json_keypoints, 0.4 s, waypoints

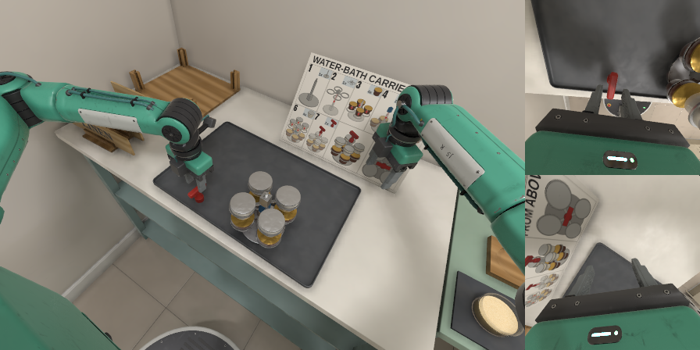R 743 -178 145, 0 0 -100, -71 -70 0, 71. L 479 218 85, 0 0 -100, -9 -100 0, 36. Base. Camera 216 -126 628, 55 30 -77, 54 -84 6
{"right": {"points": [743.0, -178.4, 265.1, 775.3, -146.5, 145.0, 710.2, -210.3, 145.2]}, "left": {"points": [478.1, 217.5, 205.0, 476.1, 190.2, 84.9, 481.0, 245.9, 85.2]}, "base": [0.0, 0.0, 0.000]}

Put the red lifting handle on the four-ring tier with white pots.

{"right": {"points": [742.8, -178.4, 265.3, 775.2, -146.4, 145.2, 710.2, -210.2, 145.3]}, "left": {"points": [478.3, 219.3, 174.9, 476.4, 191.8, 54.8, 481.3, 247.5, 55.0]}, "base": [0.1, 0.1, 0.000]}
